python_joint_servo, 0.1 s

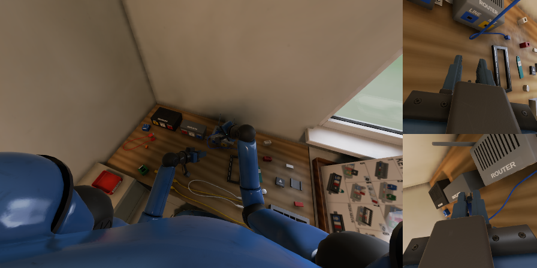R joints -15 11 117 14 -85 59, 574 -25 192, 57 41 -71, -41 -61 -68, 12. L joints -6 -15 122 33 -65 -5, 463 64 97, 57 -55 -60, -31 -83 47, 27. Torso joints 672. Base. Camera 102 12 789, 58 9 -81, 15 -99 0
right.servo_j([-0.263, 0.191, 2.036, 0.251, -1.482, 1.033])
right.gripper.move(0.012)
left.servo_j([-0.111, -0.261, 2.124, 0.571, -1.128, -0.080])
left.gripper.move(0.027)
torso.move(0.672)
base.move(0.000, 0.000, 0.000)

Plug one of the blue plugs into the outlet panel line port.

right.servo_j([-0.208, 0.077, 1.944, 0.555, -1.296, 0.817])
right.gripper.move(0.000)
left.servo_j([-0.110, -0.260, 2.123, 0.572, -1.127, -0.081])
